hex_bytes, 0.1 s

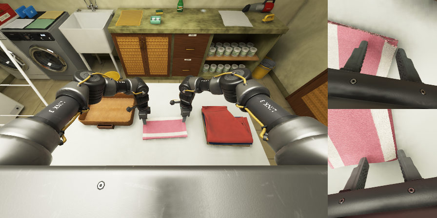R 134 748 399, 0 99 -17, -6 17 98, 52. L -131 748 381, 0 98 -18, -5 18 98, 52. Base. Head 0 58. Camera 790, 0 85 53, 100 0 0

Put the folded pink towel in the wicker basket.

80181C7E38008008008627FA80E7E5800800800865800800800800800
